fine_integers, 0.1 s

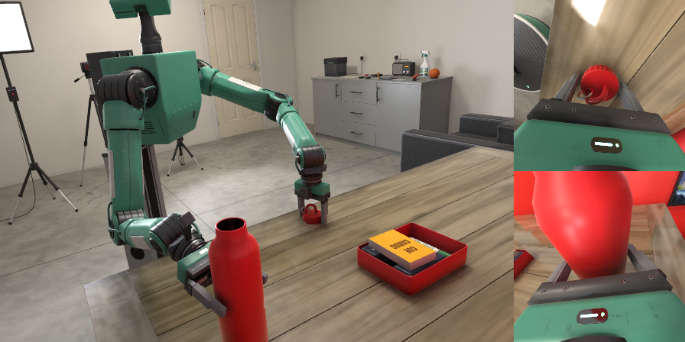R 541 -694 148, 85 -43 -30, -45 -89 -1, 102. L 602 -109 16, -1 1 -100, 88 -48 -1, 77. Camera 748 -1230 576, -26 91 -32, 96 25 -9
54143,-69434,14817,22691,-5432,16739,10191,60212,-10872,1585,-26921,-15972,115,7721

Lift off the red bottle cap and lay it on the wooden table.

54127,-69408,14699,22707,-5457,16743,11000,60217,-10909,1532,-26921,-15983,97,9566
